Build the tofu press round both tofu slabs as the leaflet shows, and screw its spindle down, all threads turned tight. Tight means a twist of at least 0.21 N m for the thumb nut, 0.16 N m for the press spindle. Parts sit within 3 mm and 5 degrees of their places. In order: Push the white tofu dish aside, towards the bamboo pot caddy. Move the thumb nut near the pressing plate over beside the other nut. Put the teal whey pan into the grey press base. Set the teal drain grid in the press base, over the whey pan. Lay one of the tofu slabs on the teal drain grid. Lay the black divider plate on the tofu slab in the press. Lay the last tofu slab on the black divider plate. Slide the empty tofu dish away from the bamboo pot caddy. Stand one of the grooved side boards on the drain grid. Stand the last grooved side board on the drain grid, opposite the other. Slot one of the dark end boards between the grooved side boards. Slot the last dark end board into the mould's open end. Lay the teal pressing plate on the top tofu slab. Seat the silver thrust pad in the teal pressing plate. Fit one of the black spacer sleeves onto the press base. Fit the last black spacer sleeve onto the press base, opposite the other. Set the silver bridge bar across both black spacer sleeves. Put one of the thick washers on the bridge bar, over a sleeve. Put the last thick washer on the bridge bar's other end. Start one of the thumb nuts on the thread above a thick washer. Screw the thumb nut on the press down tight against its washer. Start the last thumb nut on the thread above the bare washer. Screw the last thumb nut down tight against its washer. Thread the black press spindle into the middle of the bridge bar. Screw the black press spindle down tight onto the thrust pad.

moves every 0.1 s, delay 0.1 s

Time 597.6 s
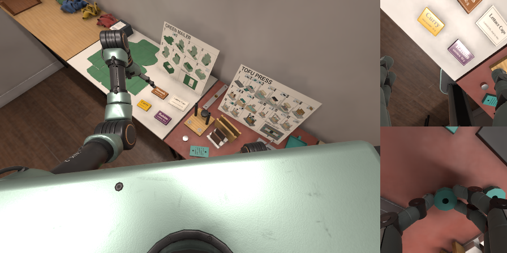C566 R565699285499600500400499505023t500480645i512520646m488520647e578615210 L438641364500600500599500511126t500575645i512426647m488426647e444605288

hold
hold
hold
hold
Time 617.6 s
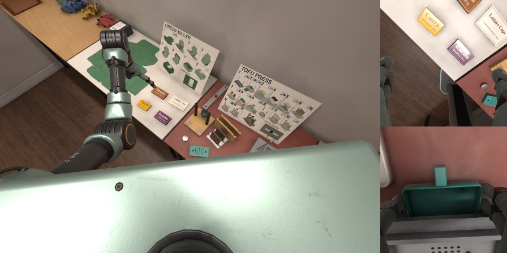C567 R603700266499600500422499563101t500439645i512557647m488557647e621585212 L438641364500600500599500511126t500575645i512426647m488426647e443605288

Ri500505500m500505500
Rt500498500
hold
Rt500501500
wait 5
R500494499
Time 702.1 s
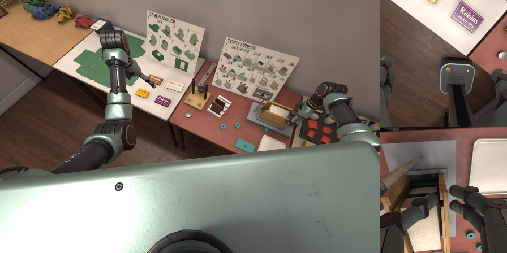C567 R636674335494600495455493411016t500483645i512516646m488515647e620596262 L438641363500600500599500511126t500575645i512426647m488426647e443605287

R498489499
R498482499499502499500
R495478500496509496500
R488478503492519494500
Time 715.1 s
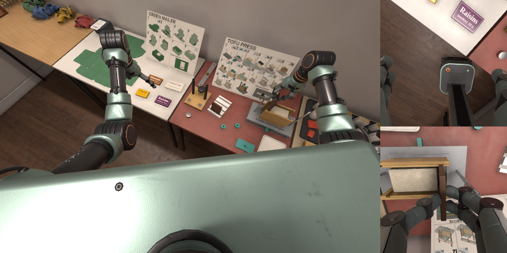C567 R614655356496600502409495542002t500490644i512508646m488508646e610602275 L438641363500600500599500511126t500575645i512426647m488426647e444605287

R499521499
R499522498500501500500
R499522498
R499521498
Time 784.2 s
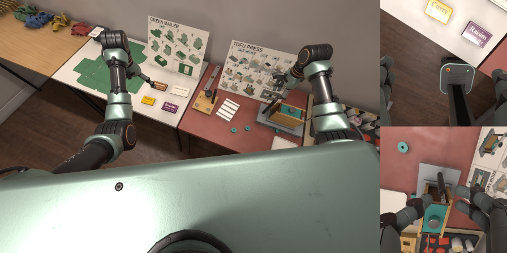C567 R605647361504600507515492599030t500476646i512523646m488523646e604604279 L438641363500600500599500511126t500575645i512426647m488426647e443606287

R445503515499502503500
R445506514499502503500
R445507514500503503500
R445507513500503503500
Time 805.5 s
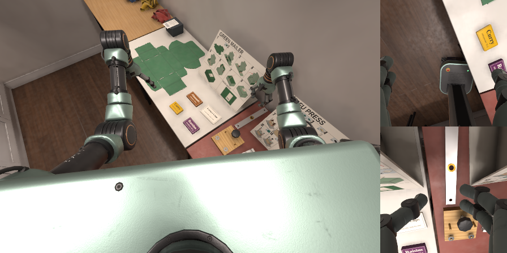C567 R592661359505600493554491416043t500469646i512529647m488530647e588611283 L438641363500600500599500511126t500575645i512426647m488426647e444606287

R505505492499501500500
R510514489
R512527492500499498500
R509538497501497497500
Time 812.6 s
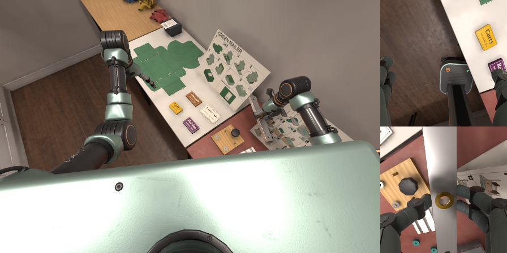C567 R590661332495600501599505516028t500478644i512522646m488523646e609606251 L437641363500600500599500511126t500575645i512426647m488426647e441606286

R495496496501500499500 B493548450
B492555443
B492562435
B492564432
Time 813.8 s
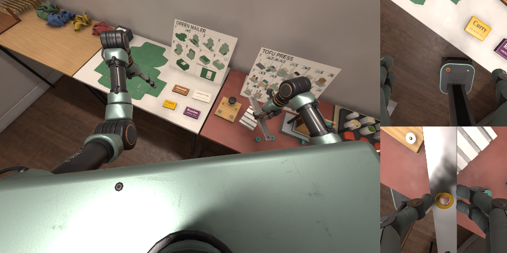C566 R591660333496600502599504516028t500478644i512522646m488523646e613606254 L439641364500600500599500511126t500575645i512426647m488426647e444605288

hold
hold
hold
hold
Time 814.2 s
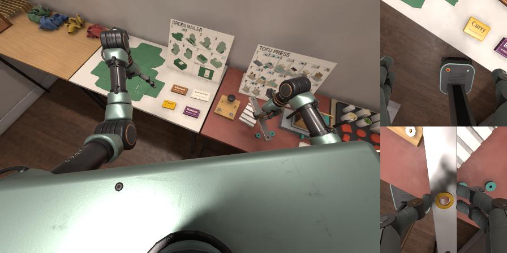C567 R591661333495600502599504516028t500478644i512522646m488523646e612606254 L438641363500600500599500511126t500575645i512426647m488426647e444605287

hold
hold
hold
hold
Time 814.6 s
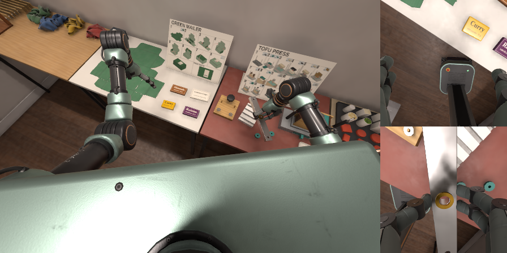C567 R591661333495600502599504516028t500478644i512522646m488523646e612606254 L438641363500600500599500511126t500575645i512426647m488426647e444606287

hold
hold
R512495502501496497500
R526491507501491494500
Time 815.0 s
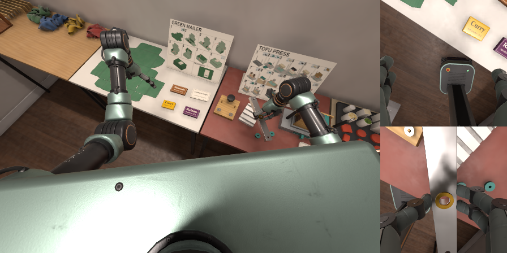C567 R591661333496600502599504516028t500478644i512522646m488523646e613605254 L438641363500600500599500511126t500575645i512426647m488426647e444605287

R540487512501486493500
R548485515501484493500
R554483517501483493500
R554482515500483495500
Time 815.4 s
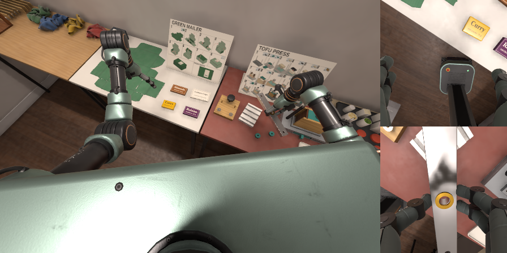C567 R610656339505600504593494537028t500478644i512522646m488523646e621596259 L438641363500600500599500511126t500575645i512426647m488426647e444605287

R554480512499484497500
R554479509499484497500
R554480506499484498500
R554482503499485500500
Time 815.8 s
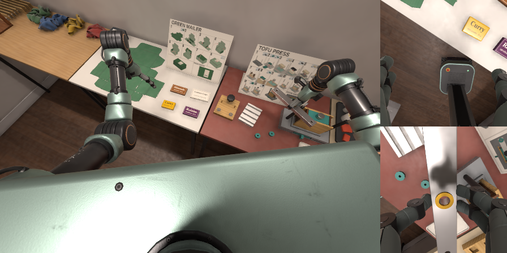C567 R635649345509600504580491559028t500478644i512522646m488523646e628585263 L438641363500600500599500511126t500575645i512426647m488426647e443606287

R556484498499486501500
R558488494499486501500
R558494488500483500500
R553499483501480499500
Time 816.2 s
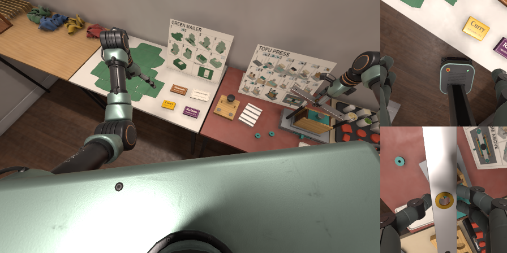C567 R659644344506600503566494575028t500478644i512522646m488523646e630578267 L438641363500600500599500511126t500575645i512426647m488426647e443606287

R542504483503479499500
R525508486504482499500
R512508491504488499500
R502505496503494500500
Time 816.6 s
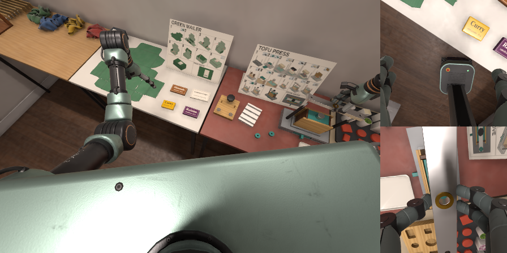C567 R676647338505599509543490590028t500478644i512522646m488523646e631576266 L438641363500600500599500511126t500575645i512426647m488426647e443606287

R498501498
hold
R498497498500500499500
hold
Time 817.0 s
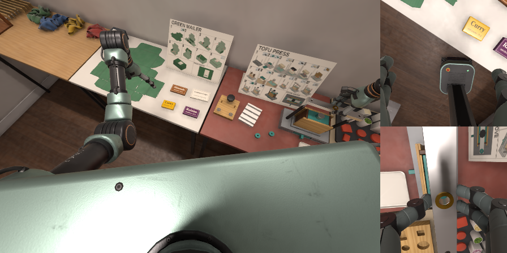C567 R676649338504599511540488591028t500478644i512522646m488523646e631576265 L438641363500600500599500511126t500575645i512426647m488426647e443605287

hold
hold
Ri500472489m500473488
hold
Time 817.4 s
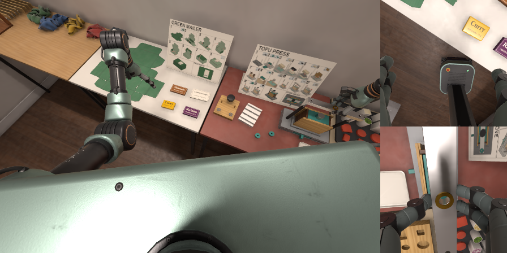C567 R676649339504599511540488591028t500478644i512522646m488523646e631576265 L438641363500600500599500511126t500575645i512426647m488426647e443606287

R497497498
hold
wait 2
R498498497
R498500497
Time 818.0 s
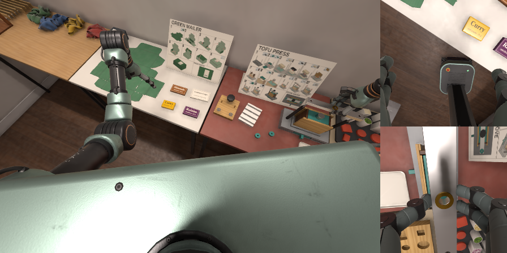C567 R676649338504599511540488591028t500478644i512522646m488522646e631576265 L438641363500600500599500511126t500575645i512426647m488426647e443606287

R499502498501499500500
R499503498
R498503498
R498502499
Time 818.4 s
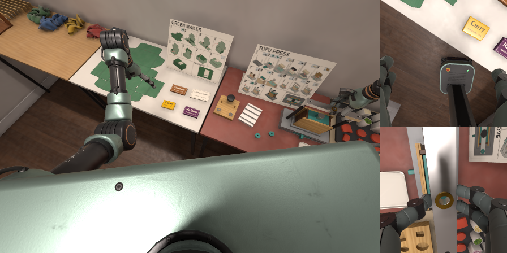C567 R676651338504599512539488591028t500478644i512522646m488522646e631577265 L438641363500600500599500511126t500575645i512426647m488426647e443605287

R498502498500500500500
R498502498
R498503498
R498503498
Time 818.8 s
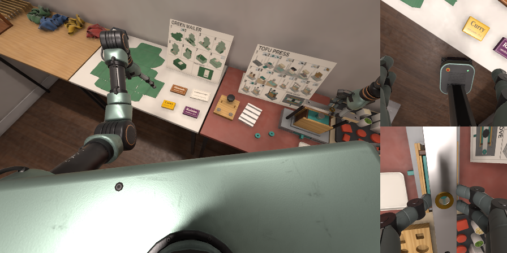C567 R676653338504599512539488591028t500478644i512522646m488522646e629579266 L438641363500600500599500511126t500575645i512426647m488426647e443606287

R498502498
R498502498
R498502498
R498502498
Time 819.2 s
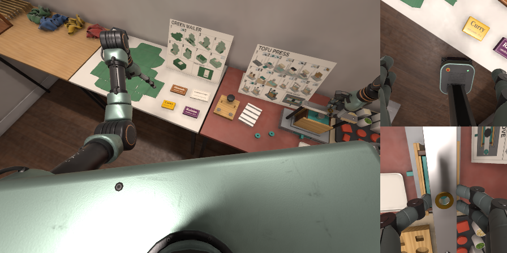C567 R676656339504599512539488591028t500478644i512522646m488522646e629580267 L438641363500600500599500511126t500575645i512426647m488426647e443606287

R498497498
hold
hold
hold
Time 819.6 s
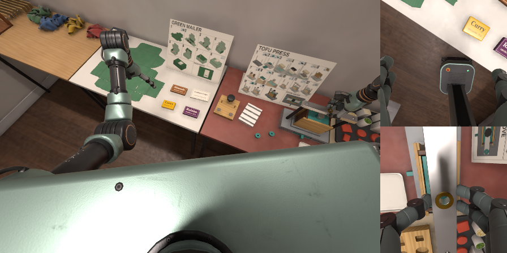C567 R676656338504599512539488591028t500478644i512522646m488522646e629580267 L438641363500600500599500511126t500575645i512426647m488426647e443605287

hold
hold
hold
R499498498
R498498499
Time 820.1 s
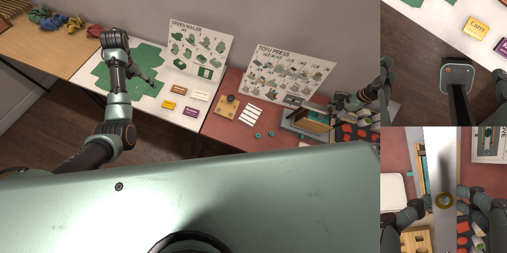C567 R676656338504599512539488591028t500478644i512522646m488522646e629580267 L438641363500600500599500511126t500575645i512426647m488426647e443605287

hold
hold
R497498498
hold
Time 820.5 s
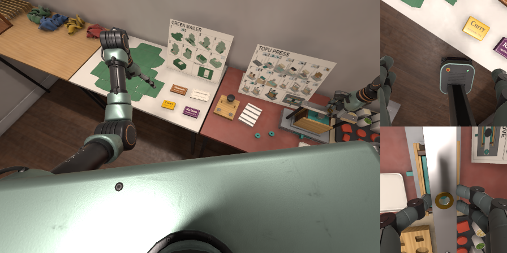C567 R676656339504599512539488591028t500478644i512522646m488522646e629580267 L438641363500600500599500511126t500575645i512426647m488426647e443606287

R498499497
hold
hold
R499498497
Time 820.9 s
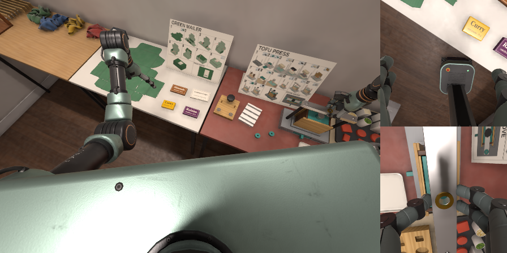C567 R676656338504599512539488591028t500478644i512522646m488522646e629580267 L438641363500600500599500511126t500575645i512426647m488426647e443605287

R500498498
hold
R499497499
R498496499
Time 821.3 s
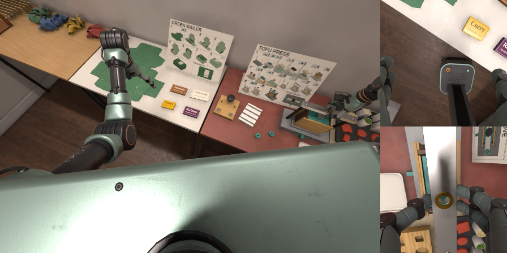C567 R676656338504599511539488591028t500478644i512522646m488522646e628581268 L438641363500600500599500511126t500575645i512426647m488426647e443605287

hold
hold
R498497498
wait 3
R498498498
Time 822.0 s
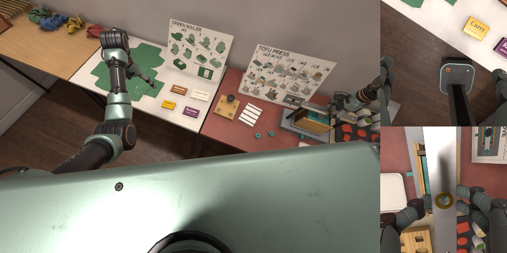C567 R676656338504599512539488591028t500478644i512522646m488522646e628581267 L438641363500600500599500511126t500575645i512426647m488426647e443606287

R498500498
R498501498
R498502498
R498503498
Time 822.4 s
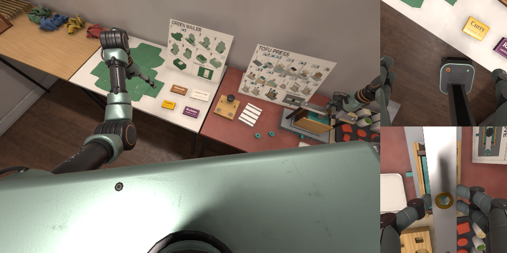C567 R676658338504599512539488591028t500478644i512522646m488522646e628582268 L438641363500600500599500511126t500575645i512426647m488426647e443606287

R498502498
R498501498
R498500498
R498499498
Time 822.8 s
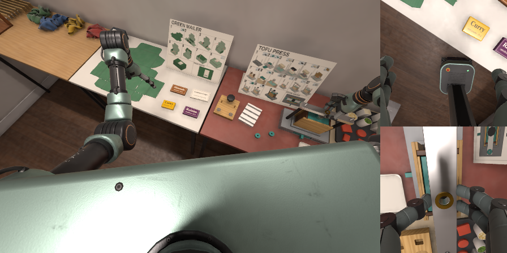C567 R676660338504599512539488591028t500478644i512522646m488522646e627583269 L438641363500600500599500511126t500575645i512426647m488426647e443606287

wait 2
R498499498t500517494i500485496m500486496
Rt500499500i500499500m500499500
Rt500498500i500501500m500501500
Rt500497500i500502500m500502500
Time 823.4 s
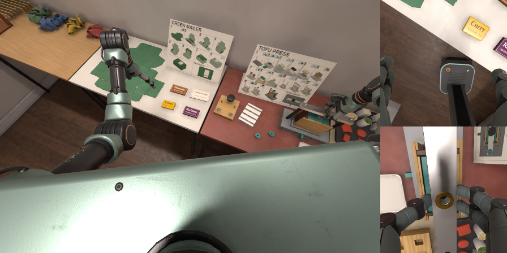C567 R676660339504599512539488591030t500477645i512524647m488524647e627583269 L438641363500600500599500511126t500575645i512426647m488426647e443606287

Rt500497500i500503500m500503500
hold
hold
Rt500498500i500502499
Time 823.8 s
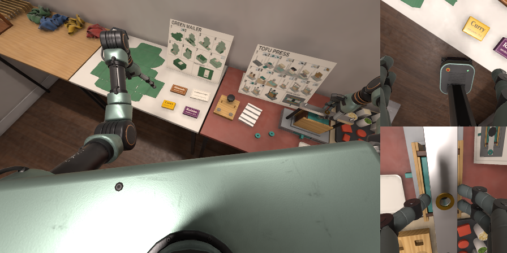C567 R676660338504599512539488591038t500473645i512527647m488527647e627583269 L438641363500600500599500511126t500575645i512426647m488426647e443606287

Rm500501500
Rt500498501
Ri500501500m500501500
Rm500501500
R499493498
R499486498
R499482498
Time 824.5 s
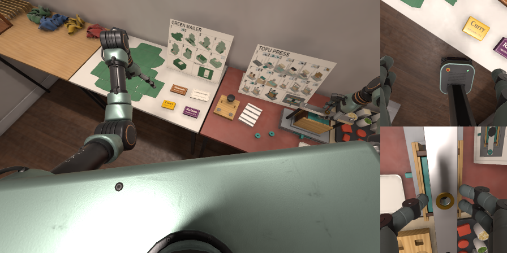C567 R676658338504599512539488591040t500471646i512528646m488528647e628581268 L438641363500600500599500511126t500575645i512426647m488426647e443605287

R498481498
R498485498
hold
hold
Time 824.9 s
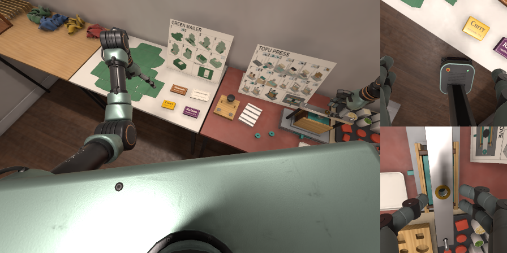C567 R676652339504599512539488591041t500471646i512528646m488528647e630578266 L438641363500600500599500511126t500575645i512426647m488426647e443605287

hold
hold
hold
R499498497
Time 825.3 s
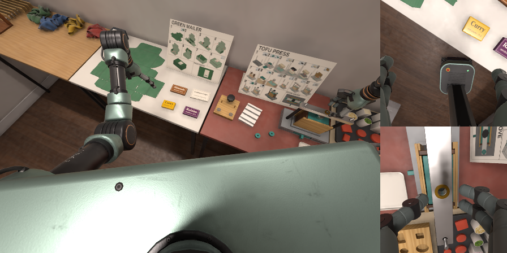C567 R676652339504599512539488591041t500471646i512528646m488528647e630578266 L438641363500600500599500511126t500575645i512426647m488426647e443605287

hold
hold
hold
R488498503494498496500t500503500i500499500m500498500
R476497508488497490500t500508498i500495499m500494499
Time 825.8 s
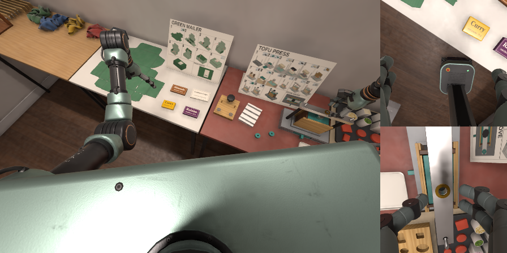C567 R676652338505599510539489592040t500471646i512528646m488528647e629579267 L438641363500600500599500511126t500575645i512426647m488426647e443605287

R464493515486499485500t500503499i500498500m500498500
R456489520487501481500t500499500
R449490522490503482500
R445495520494505486500
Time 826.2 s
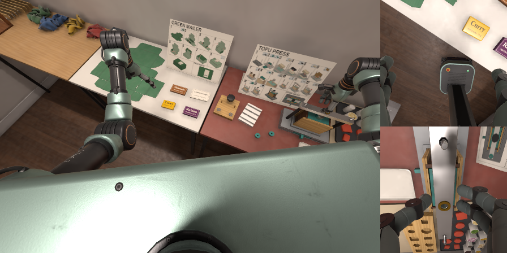C567 R661650345527596492536498593035t500474645i512526646m488525646e619592275 L438641363500600500599500511126t500575645i512426647m488426647e443605287

R444503515496504492500
R446511510498502499500
R446520507499499507500
R450525504499495514500
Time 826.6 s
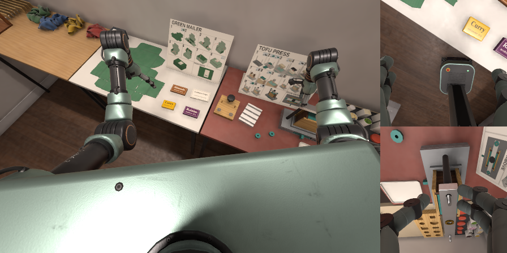C567 R637653352534593486541500591036t500473645i512526646m488526647e605602281 L438641363500600500599500511126t500575645i512426647m488426647e444606287

R450529503499491518500
R451529502501488520500
R450526503502487518500
R447522505503487515500
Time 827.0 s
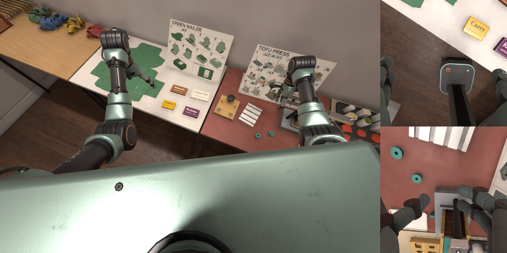C567 R615665354510599488526509596036t500473645i512526646m488526647e599607281 L438641363500600500599500511126t500575645i512426647m488426647e444606287

R444519506504486512500
R444515507504486509500
R444513507504487506500
R444512508505488505500
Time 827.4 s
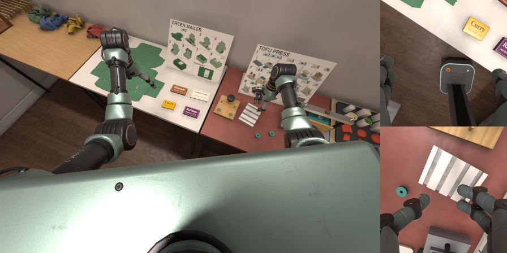C567 R591674358496600494504506600036t500473645i512526646m488526647e587613281 L438641363500600500599500511126t500575645i512426647m488426647e444606287

R444512508504488504500
R443512508504488502500
R443513508504489500500
R445514507503489499500
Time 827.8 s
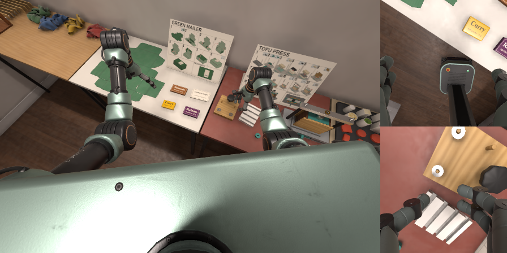C567 R566680362492600499486500599036t500473645i512526646m488526647e570617283 L438641363500600500599500511126t500575645i512426647m488426647e444606287

R452513506502489498500
R465512503501490495500
R479509501501492495500
R493504499500495496500
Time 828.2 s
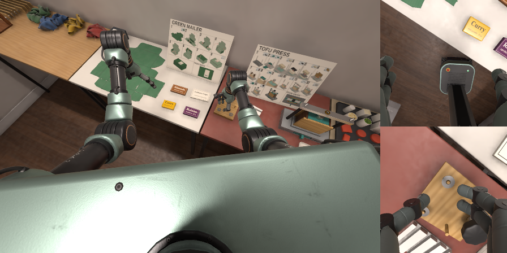C567 R548686364497600500470500595036t500473645i512526646m488526647e557616285 L438641363500600500599500511126t500575645i512426647m488426647e444606287

R500501499
hold
hold
hold
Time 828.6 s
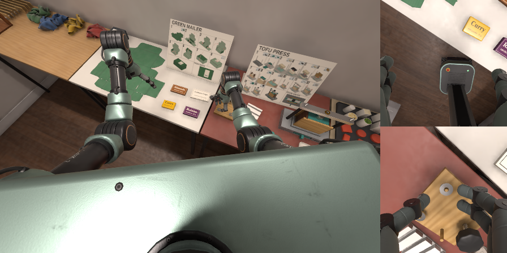C567 R547687364500600499467501595036t500473645i512526646m488526647e556616286 L438641363500600500599500511126t500575645i512426647m488426647e444606287

hold
hold
R501499499
R502500499
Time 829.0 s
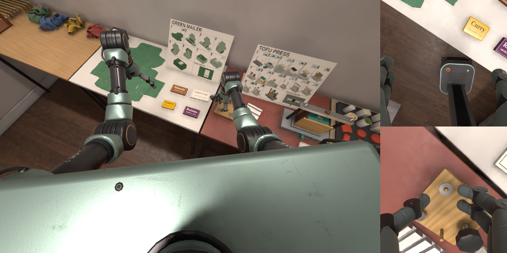C567 R548687364500600499468501595036t500473645i512526646m488526647e556616286 L438641363500600500599500511126t500575645i512426647m488426647e444606287

hold
hold
R500504500
R500510501
